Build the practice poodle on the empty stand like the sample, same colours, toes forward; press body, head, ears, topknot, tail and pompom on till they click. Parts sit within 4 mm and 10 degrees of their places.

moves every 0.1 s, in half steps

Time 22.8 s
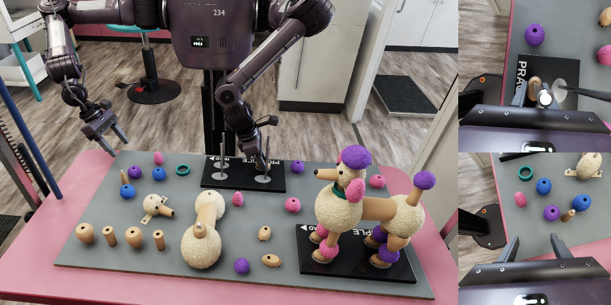C539 R409657450548587487474500404063e354569527 L529667441541591497492501400029e549549452

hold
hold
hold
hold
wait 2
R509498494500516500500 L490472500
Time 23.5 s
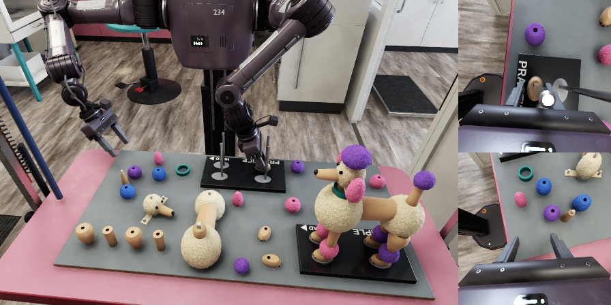C539 R409657450548587487474500404063e354569527 L529667441541591497492501400042e550550452

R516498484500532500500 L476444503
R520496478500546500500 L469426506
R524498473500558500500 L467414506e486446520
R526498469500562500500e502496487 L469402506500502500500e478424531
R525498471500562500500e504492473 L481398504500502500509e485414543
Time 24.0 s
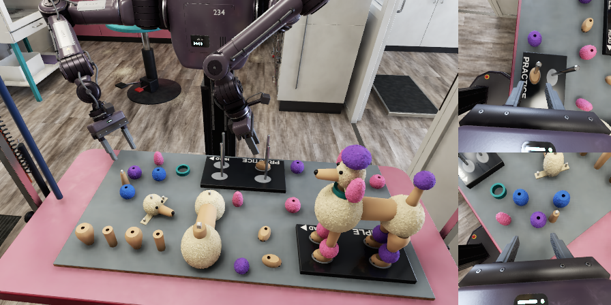C539 R414657443537587467433500425063e354570527 L520646442541591497491500400042e547535457

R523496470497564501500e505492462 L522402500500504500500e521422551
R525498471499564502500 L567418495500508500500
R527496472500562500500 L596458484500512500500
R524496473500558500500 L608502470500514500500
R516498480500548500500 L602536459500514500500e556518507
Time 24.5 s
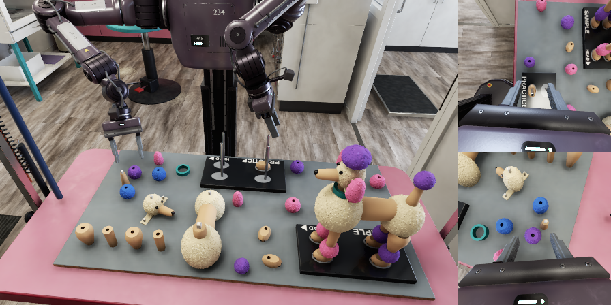C539 R420656435512587452403500475063e357567511 L538630438540591493482500402051e563523469

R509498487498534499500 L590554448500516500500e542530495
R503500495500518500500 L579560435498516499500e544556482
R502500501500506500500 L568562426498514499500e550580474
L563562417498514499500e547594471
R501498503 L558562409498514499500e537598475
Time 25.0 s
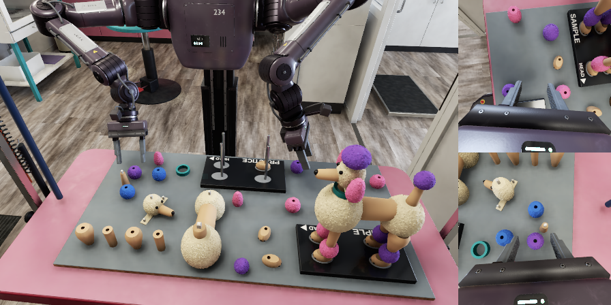C539 R422656433504587450400500492063e359566505 L559647418539591488468501405051e577539465

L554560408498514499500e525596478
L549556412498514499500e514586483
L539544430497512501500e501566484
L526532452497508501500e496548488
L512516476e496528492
